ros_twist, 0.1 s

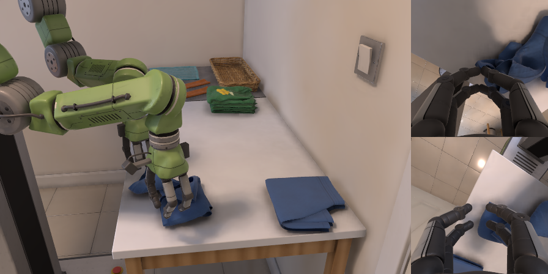R 374 -280 867, 0 -1 -100, -48 88 0, 24, tips 19 -20 146, 18 19 146, -18 20 145, -18 -20 145. L 297 -45 833, -1 0 -100, 49 -87 -1, 0, tips 19 8 144, 18 -6 142, -18 -5 142, -18 5 142. Base. Camera 383 -891 1336, 10 89 -45, 99 -12 -1

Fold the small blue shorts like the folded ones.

right_twist: {linear: {x: -0.029, y: 0.022, z: -0.017}, angular: {x: 0.01, y: 0.02, z: -0.37}}
right_gripper: {position: 0.024}
right_thumb: {thumb_x: 0.000, thumb_y: -0.039, thumb_z: 0.023}
right_index: {index_x: 0.000, index_y: 0.068, index_z: 0.021}
right_middle: {middle_x: 0.000, middle_y: 0.052, middle_z: 0.020}
right_ring: {ring_x: 0.000, ring_y: -0.049, ring_z: 0.021}
left_twist: {linear: {x: 0.000, y: 0.000, z: 0.000}, angular: {x: 0.00, y: 0.00, z: 0.00}}
left_gripper: {position: 0.000}
left_thumb: {thumb_x: 0.000, thumb_y: 0.000, thumb_z: 0.000}
left_index: {index_x: 0.000, index_y: 0.000, index_z: 0.000}
left_middle: {middle_x: 0.000, middle_y: 0.000, middle_z: 0.000}
left_ring: {ring_x: 0.000, ring_y: 0.000, ring_z: 0.000}
cmd_vel: {linear: {x: 0.000, y: 0.000}, angular: {z: 0.00}}
